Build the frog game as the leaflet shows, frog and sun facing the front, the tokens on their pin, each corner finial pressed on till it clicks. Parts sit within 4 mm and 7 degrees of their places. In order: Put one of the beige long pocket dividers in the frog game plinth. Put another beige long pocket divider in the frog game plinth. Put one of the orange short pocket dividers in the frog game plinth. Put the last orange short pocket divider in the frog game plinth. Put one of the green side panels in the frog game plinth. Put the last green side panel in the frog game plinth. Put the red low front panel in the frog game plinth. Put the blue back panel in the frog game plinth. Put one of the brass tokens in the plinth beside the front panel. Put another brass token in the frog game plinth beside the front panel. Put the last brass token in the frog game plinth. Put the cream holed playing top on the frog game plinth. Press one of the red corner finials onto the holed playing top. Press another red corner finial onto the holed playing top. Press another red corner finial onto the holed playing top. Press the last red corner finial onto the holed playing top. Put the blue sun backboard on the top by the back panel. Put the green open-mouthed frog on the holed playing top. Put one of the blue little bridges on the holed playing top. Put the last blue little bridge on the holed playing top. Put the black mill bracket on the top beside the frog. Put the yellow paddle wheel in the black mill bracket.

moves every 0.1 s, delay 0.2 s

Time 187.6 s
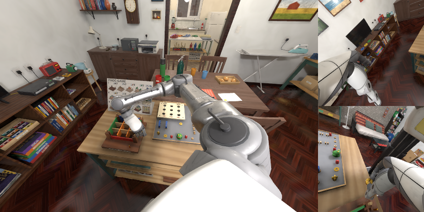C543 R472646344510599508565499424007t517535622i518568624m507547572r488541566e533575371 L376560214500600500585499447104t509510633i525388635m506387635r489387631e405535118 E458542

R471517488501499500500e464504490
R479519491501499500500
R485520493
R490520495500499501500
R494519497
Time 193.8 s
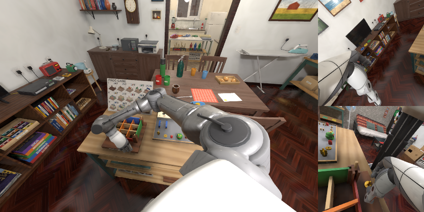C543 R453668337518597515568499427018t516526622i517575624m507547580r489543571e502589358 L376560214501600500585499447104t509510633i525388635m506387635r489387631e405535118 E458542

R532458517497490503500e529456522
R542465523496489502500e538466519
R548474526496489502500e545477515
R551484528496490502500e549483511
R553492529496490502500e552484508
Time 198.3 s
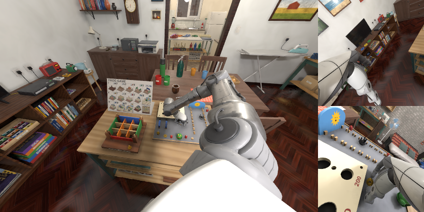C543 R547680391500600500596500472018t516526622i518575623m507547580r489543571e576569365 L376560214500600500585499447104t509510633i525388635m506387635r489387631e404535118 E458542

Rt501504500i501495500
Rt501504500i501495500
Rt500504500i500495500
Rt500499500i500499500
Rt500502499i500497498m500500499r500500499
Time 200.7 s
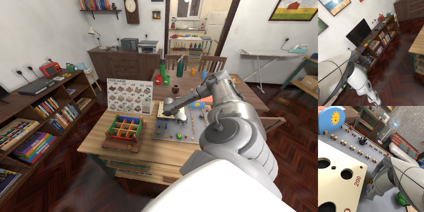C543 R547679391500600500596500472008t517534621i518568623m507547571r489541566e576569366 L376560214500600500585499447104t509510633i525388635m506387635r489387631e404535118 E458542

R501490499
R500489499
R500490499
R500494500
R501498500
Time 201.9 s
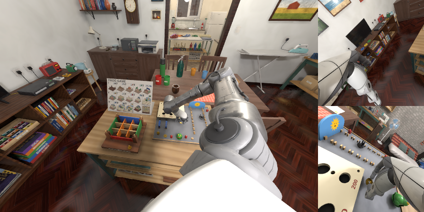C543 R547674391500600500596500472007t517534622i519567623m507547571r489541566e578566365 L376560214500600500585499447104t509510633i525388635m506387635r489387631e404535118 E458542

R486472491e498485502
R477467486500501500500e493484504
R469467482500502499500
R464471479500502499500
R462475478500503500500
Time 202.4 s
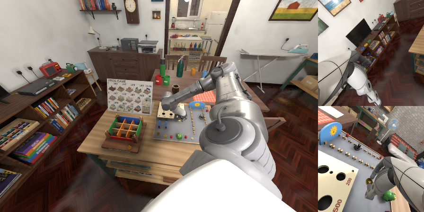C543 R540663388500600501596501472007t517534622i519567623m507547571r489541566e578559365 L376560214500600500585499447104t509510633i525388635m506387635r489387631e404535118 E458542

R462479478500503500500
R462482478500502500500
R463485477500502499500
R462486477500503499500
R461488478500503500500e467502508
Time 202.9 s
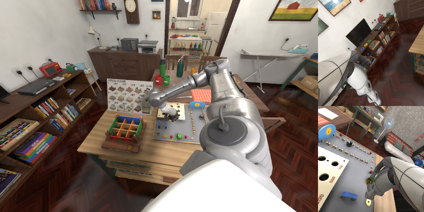C543 R521650376501600502595500468007t517534622i519567623m507547571r489541566e569558369 L376560214500600500585499447104t509510633i525388635m506387635r489387631e405535118 E458542

R460490477500503500500
R460491476500503500500
R458493475500503500500
R457495475500503500500
R457497474500503500500e453501501
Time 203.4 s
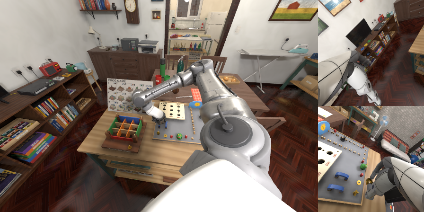C543 R499643363502600504593500462007t517534622i519567623m507547571r489541566e552559372 L376560214500600500585499447104t509510633i525388635m506387635r489387631e405535118 E458542

R457500475500502500500e450495499
R459502476500502500500e453501496
R461506477500503500500
R463509478
R466513480501502501500
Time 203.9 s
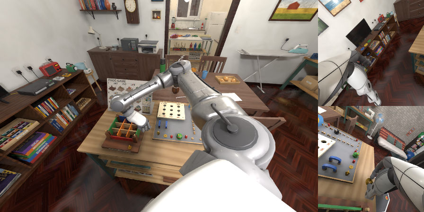C543 R476642350503600504591499458007t517534622i519567623m507547571r489541566e527561372 L376560214500600500585499447104t509510633i525388635m506387635r489387631e405535118 E458542

R471516483501502501500
R476520486
R481522488500501501500
R487522491
R492521494501501501500e486513492
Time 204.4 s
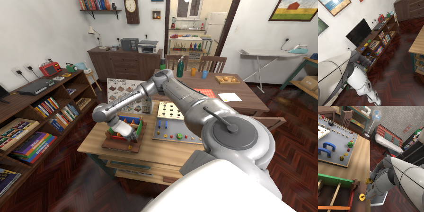C543 R458651339504600505589498455007t517534622i519567623m507547571r489541566e508570366 L376560214500600500585499447104t509510633i525388635m506387635r489387631e405535118 E458542

R495520496e489511493
R497517498
R500513499500500500500
R502508499
R502504500
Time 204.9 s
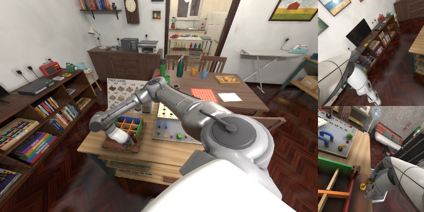C543 R452662336504600506588499453007t517534622i519567623m507547571r489541566e502577362 L376560214500600500585499447104t509510633i525388635m506387635r489387631e405535118 E458542

R501501500500500501500
hold
hold
hold
hold
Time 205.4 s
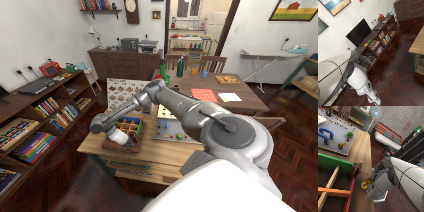C543 R452665336504600506588499453007t517534622i519567623m507547571r489541566e501579361 L376560214501600500585499447104t509510633i525388635m506387635r489387631e405535118 E458542

R502499500
hold
R502500500
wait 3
R502500501497500505500
R503502502493500509500
R504503502r500499500
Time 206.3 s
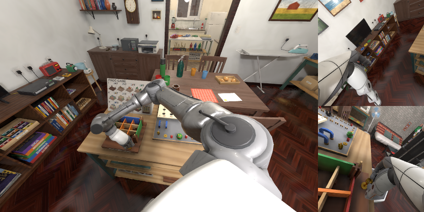C543 R453665336504600506588499453007t517534622i519567623m507547571r489541566e502579361 L376560214501600500585499447104t509510633i525388635m506387635r489387631e405535118 E458542

R503503500498500502500
R501503499
Rr500499501
R501500500
hold
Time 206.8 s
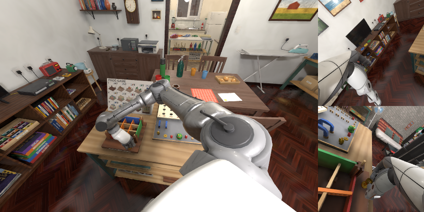C543 R453667336496600499588503453007t517534622i519567623m507547571r489541567e506580363 L376560214500600500585499447104t509510633i525388635m506387635r489387631e405535118 E458542

hold
R501499500500500499500
R500500500500500498500
hold
R500501499
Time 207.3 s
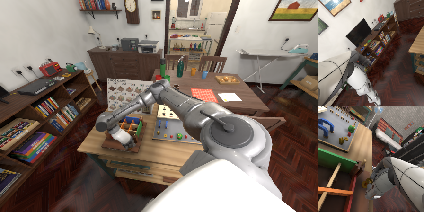C543 R453667336497600499588502453007t517534622i519567623m507547571r489540567e506580363 L376560214500600500585499447104t509510633i525388635m506387635r489387631e405535118 E458542

R501503500500500500500
R502504500
R502506500
R501509500r500499501
R501509500
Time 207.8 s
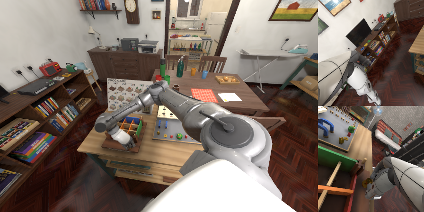C543 R453668336498600499588501453007t517534622i518567623m507547571r489540567e505581362 L376560214501600500585499447104t509510633i525388635m506387635r489387631e405535118 E458542

R501507500
R501505500r500499501
R501503500
R501502500
hold
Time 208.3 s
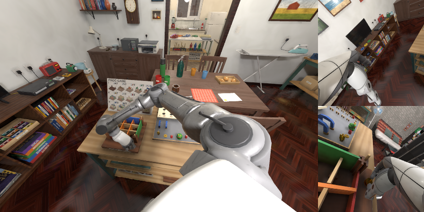C543 R453673336498600499588501453007t517535622i518567623m507547571r489539569e505584361 L376560214501600500585499447104t509510633i525388635m506387635r489387631e405535118 E458542

hold
hold
Rt500501499i500498499
Rt500500499i500499500
Rt500499500i500501500
hold
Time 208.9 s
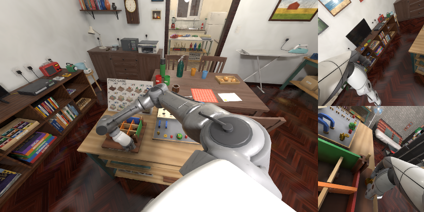C543 R453673336498600499588501453007t517535622i518568623m507547571r489538569e505585361 L376560214501600500585499447104t509510633i525388635m506387635r489387631e405535118 E458542

Rt500498501i500502500
Rt499495501i499504500m500500504r500502501
Rm500500506r500504502
Rm500500506
Ri500501500m500500504r500503501
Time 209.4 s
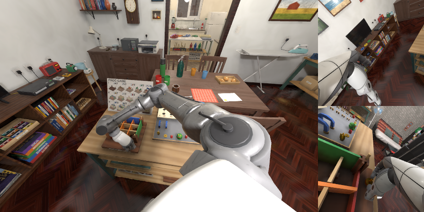C543 R453673336498600499588501453012t516531622i518571623m507547574r489539570e505585361 L376560214501600500585499447104t509510633i525388635m506387635r489387631e405535118 E458542

Rm500500503
hold
hold
R502489500t500499500i500501500
R504479501500501500500e502485506
R508469503500503500500
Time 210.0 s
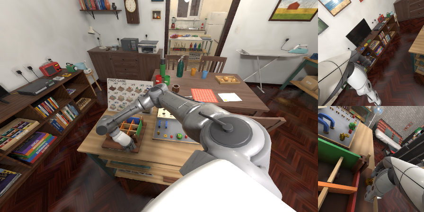C543 R453673336498600499588501453014t516529622i518573624m507547580r489543571e505585361 L376560214501600500585499447104t509510633i525388635m506387635r489387631e405535118 E458542

R515462505500505500500
R526460510500507499500
R537463515500508499500
R545471518499510499500
R550481520499511499500e552479511
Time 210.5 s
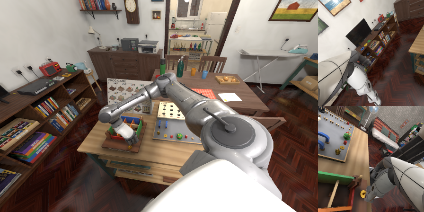C543 R461654340498600500584501446016t516528622i518573624m507547580r489543571e514573368 L376560214501600500585499447104t509510633i525388635m506387635r489387631e405535118 E458542

R554491521500511499500e553482507
R555499521500511499500
R553508521499511499500
R551515521499511499500
R549522519500510499500
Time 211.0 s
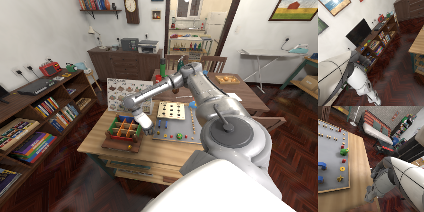C543 R488648351498600500571501430016t516528622i518573624m507547580r489543571e543562373 L376560214501600500585499447104t509510633i525388635m506387635r489387631e405535118 E458542

R544527517501509499500
R535530513501507499500e520506495
R526531510500506499500
R517529506500504500500
R510525503501502500500
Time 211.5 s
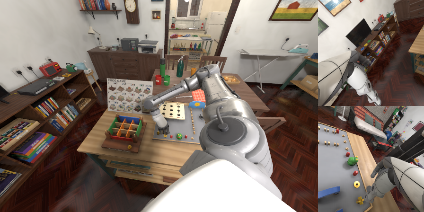C543 R510663360500600500559500419016t516528622i518573624m507547580r489543571e562564370 L376560214500600500585499447104t509510633i525388635m506387635r489387631e404535118 E458542

R505518501501501500500
R502511500
R501505498
hold
hold
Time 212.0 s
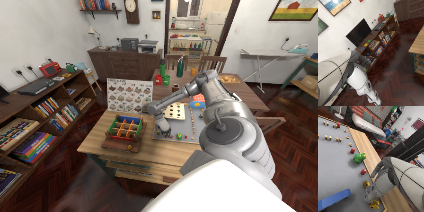C543 R514673362500600500556500417016t516528622i518573624m507547580r489543571e564570369 L376560214500600500585499447104t509510633i525388635m506387635r489387631e405535118 E458542

hold
hold
hold
R500499500
hold
R500499499
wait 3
R501506500
R501511500
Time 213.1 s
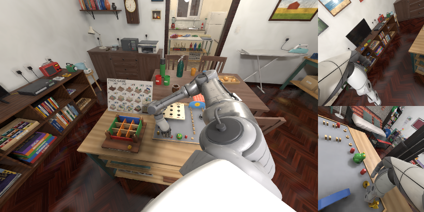C543 R514673362500600500556500417016t516528622i518573624m507547580r489543571e563570369 L376560214500600500585499447104t509510633i525388635m506387635r489387631e405535118 E458542

R501512500
R501511499
R501508499
R501504499
R500501499
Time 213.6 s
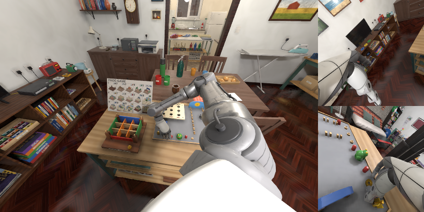C543 R514678362500600500556500417016t516528622i518573624m507547580r489543571e562574369 L376560214500600500585499447104t509510633i525388635m506387635r489387631e405535118 E458542

hold
hold
R501500500t501504500i500497501
Rt501505500i500496501
Rt501505500i500495500
R500501500t501505500i501494500
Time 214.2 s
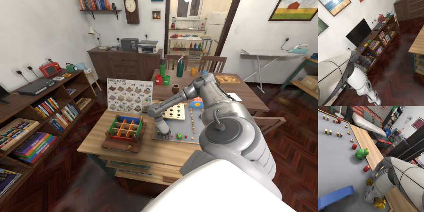C543 R514680362500600500556500417015t516529622i518573623m507547580r489543571e562575369 L376560214500600500585499447104t509510633i525388635m506387635r489387631e404535118 E458542

Rt500500499i501494500
Rt500499500i500497500
Rt500503499i500497498
Rt501506499i501495498m500500497r501501497
Rr501500497
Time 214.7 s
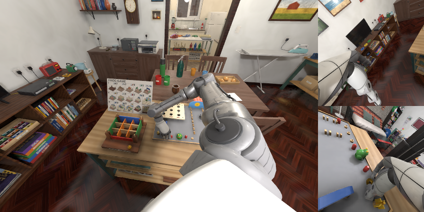C543 R514679362500600500556500417009t517533622i518569624m507547580r489543571e562575369 L376560214500600500585499447104t509510633i525388635m506387635r489387631e404535118 E458542

Rt500505499m500500496r500500497
Rt500504499m500500497r500500497
Rt500504499m500500497r500500497
Rt500504499m500500497r500500497
Rr499498500
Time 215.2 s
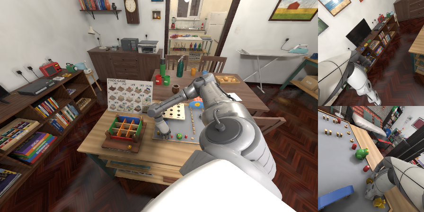C543 R514680362500600500556500417007t517535622i518569624m507547575r489543567e562575369 L376560214500600500585499447104t509510633i525388635m506387635r489387631e404535118 E458542

Rr499499500
hold
Rr500499501
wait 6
R501497500
R501493500
R501491500
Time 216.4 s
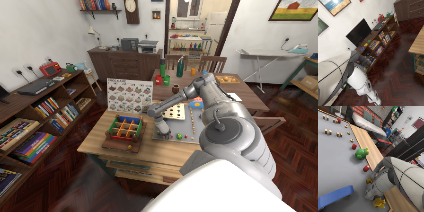C543 R514679362500600500556500417007t517535622i518568624m507547573r489541566e562575369 L376560214500600500585499447104t509510633i525388635m506387635r489387631e404535118 E458542

R501490499
R501490499
R501491499e498492502
R501495500e496495502
R500498500499500500500e497499501
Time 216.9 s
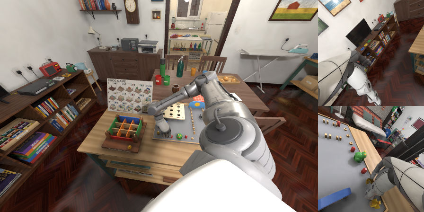C543 R514675362500600500556500417007t517535622i518568624m507547573r489541566e563572369 L376560214500600500585499447104t509510633i525388635m506387635r489387631e404535118 E458542

R501499499e499502500
hold
hold
R500490500
R498480499
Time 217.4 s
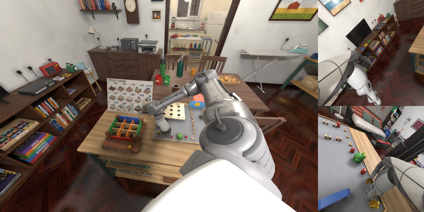C543 R514674362500600499556499417007t517535622i518568624m507547573r489541566e563570369 L376560214500600500585499447104t509510633i525388635m506387635r489387631e404535118 E458542

R493469496501499499500
R486462493
R475459489501498499500
R464461486501497498500
R457468482500497497500e462493508
